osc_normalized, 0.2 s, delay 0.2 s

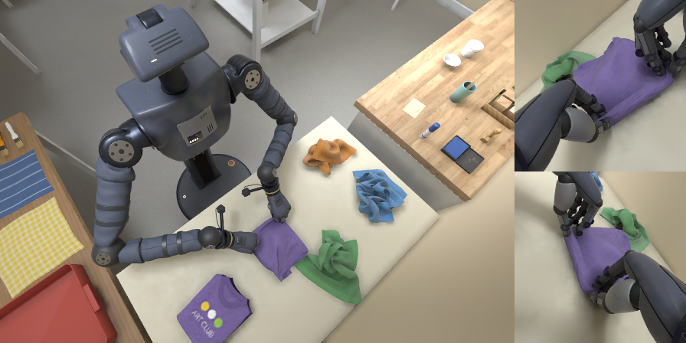R 468 -67 822, 5 15 -99, 69 71 15, 2, tips 16 39 125, 21 57 127, 4 56 126, -13 49 123, -28 49 109. L 463 69 821, 13 -9 -99, -98 14 -14, 0, tips 17 -41 124, 21 -56 127, 4 -56 126, -12 -48 122, -27 -50 110. Base. Camera 573 -140 1839, -29 26 -92, 63 78 2

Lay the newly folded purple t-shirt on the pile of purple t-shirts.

[0.017, -0.002, 0.094, -0.011, 0.030, 0.000, 1.00, 0.000, 0.000, 0.000, 0.000, 0.000, 0.000, 0.000, 0.000, 0.000, 0.000, 0.000, 0.000, 0.000, 0.000, 0.000, 0.023, 0.000, 0.092, -0.030, 0.024, -0.001, 0.99, 0.000, 0.000, 0.000, 0.000, 0.000, 0.000, 0.000, 0.000, 0.000, 0.000, 0.000, 0.000, 0.000, 0.000, 0.000, 0.000, 0.000, 0.000]
